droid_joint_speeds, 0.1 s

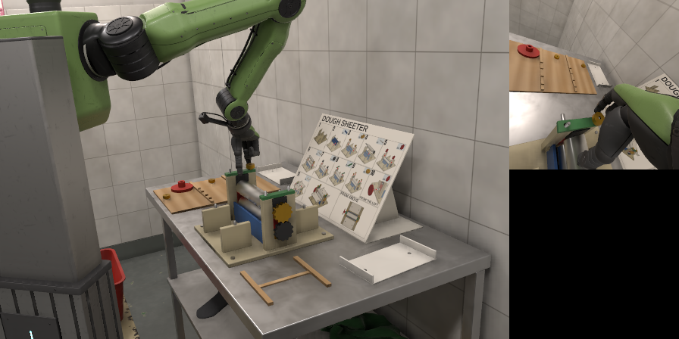R joints -54 124 134 -46 125, 399 -294 172, 0 -1 -100, 100 -3 0, 50, tips 15 4 124, 17 94 125, 6 43 74, -10 41 66. Torso joints 836. Base. Camera -810 -663 533, 92 26 -28, 25 -97 -6

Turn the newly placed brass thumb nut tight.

[0.05, -0.32, 0.08, -0.24, -0.31, 0.51, 0.000, 0.000, 0.000, -0.004, -0.009, -0.001, 0.000, 0.000, 0.000, 0.000, 0.000, 0.000, 0.000, 0.000, 0.000, 0.00]
